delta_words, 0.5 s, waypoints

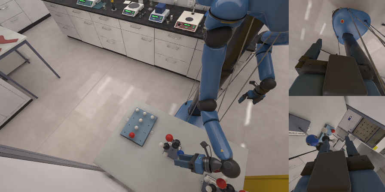R 133 770 87, -83 52 21, -55 -68 -49, 53. L 738 940 510, 0 100 0, -99 0 12, 94. Base. Camera 1002, -5 84 53, 100 6 0

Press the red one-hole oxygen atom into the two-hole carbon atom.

R left 184 down 24 away 63 tipaway 1 ccw 6 tipright 34 L left 1 B500500500
